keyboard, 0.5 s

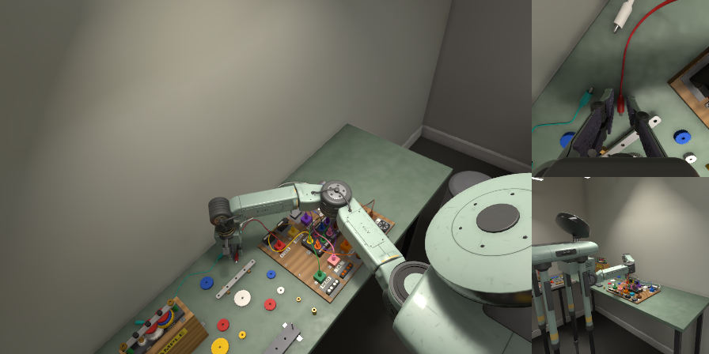R -263 1099 656, -1 100 0, 100 1 1, 21. Base. Camera 1129, -10 73 67, 99 14 0

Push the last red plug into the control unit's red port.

> f8 s1 x11
